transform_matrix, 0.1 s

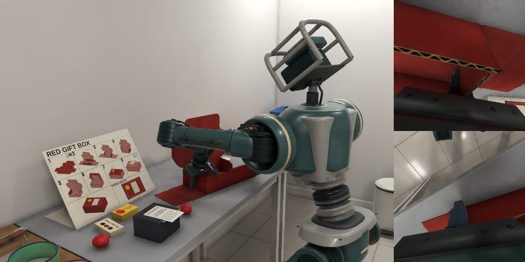R 401 -177 821, 15 17 -97, -1 99 17, 0. L 530 110 798, 41 1 -91, -2 100 0, 3. Base. Camera -602 1022 1390, 75 -62 -23, -64 -76 -2
right matrix: -0.989 -0.011 0.146 0.401 0.014 0.985 0.171 -0.177 -0.145 0.171 -0.974 0.821; gripper: 0.000
left matrix: -0.913 -0.017 0.408 0.530 -0.015 1.000 0.010 0.110 -0.408 0.003 -0.913 0.798; gripper: 0.003
base: 0.000 0.000 0.000

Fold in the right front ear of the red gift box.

right matrix: -0.991 -0.009 0.136 0.436 0.017 0.982 0.187 -0.188 -0.135 0.187 -0.973 0.813
left matrix: -0.913 -0.010 0.407 0.531 -0.004 1.000 0.015 0.113 -0.407 0.012 -0.913 0.785; gripper: 0.000
